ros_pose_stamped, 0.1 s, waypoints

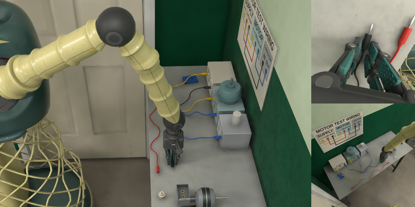R 683 -315 20, 1 0 -100, -99 16 -1, 17. Camera 457 -1335 1323, 11 72 -69, 99 -15 0
pose: {position: {x: 0.6826, y: -0.3145, z: 0.0199}, orientation: {x: -0.650, y: 0.760, z: -0.002, w: 0.002}}
gripper: {position: 0.0168}

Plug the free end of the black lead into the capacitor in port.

pose: {position: {x: 0.6825, y: -0.3142, z: 0.0198}, orientation: {x: -0.650, y: 0.760, z: -0.002, w: 0.002}}
gripper: {position: 0.0001}
